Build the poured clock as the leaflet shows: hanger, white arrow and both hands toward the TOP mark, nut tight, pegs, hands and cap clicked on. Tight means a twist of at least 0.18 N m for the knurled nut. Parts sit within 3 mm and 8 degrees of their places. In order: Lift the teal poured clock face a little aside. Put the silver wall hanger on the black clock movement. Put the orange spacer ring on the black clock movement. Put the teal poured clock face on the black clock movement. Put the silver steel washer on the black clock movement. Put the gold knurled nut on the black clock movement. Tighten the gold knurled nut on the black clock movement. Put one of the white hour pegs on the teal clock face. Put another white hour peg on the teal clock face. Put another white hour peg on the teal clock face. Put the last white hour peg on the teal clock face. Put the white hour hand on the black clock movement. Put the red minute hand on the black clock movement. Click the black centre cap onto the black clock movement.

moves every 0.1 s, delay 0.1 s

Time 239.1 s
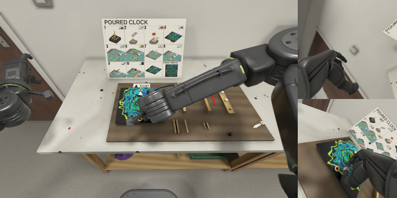C550 R495608322501600500465500594004t515527590i515548592m505538553r492536547l482535543e575537310 L399571345472557577520582446045t513500602i513421603m505463562r492466555l482467551e373555238 E500550

Rt501507497i502493496
Rt500504498i501495497
Rt500503499i501496498m500500501l500500501
Rr500500501
hold
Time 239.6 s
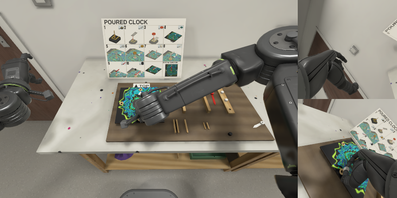C550 R492609321500600500465500594004t515526590i516548592m505538553r492536547l482535543e570537311 L399570345472557577520582446045t513500602i513421603m505463562r492466555l482467551e372555238 E500550

Rm500500501
R502499500
hold
R502500500
R502500499
hold
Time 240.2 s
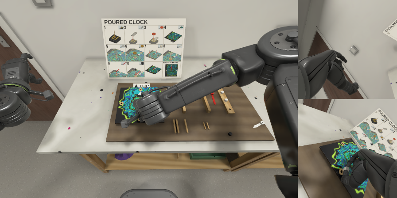C550 R492609321500600500465500594004t515526590i516548592m505538554r492536548l481535544e571537311 L399570345472557577520582446045t513500602i513421603m505463562r492466555l482467551e372555238 E500550

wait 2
R501501499
R500503498
R500505498
R500506498
R501506499
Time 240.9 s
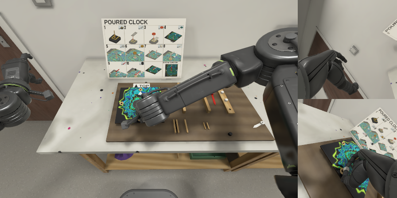C550 R492611321500600500465500594004t515526590i516548592m505538554r492536548l481535544e571538311 L399570345472557577520582446045t513500602i513421603m505463562r492466555l482467551e372555238 E500550

R501505499
hold
R501502499
R501502499t501504499l501500501
Rt501505498i501494497l501500500
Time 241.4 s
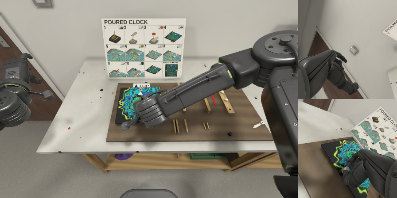C550 R492612321500600500465500594004t515526590i516548592m505538554r492536548l481535544e570539312 L399570345472557577520582446045t513500602i513421603m505463562r492466555l482467551e372555238 E500550

Rt501506498m500500499
R501499499i501493496r500500499l500500499
Rt501507498i501492496
Rm500500499
Rt501507497
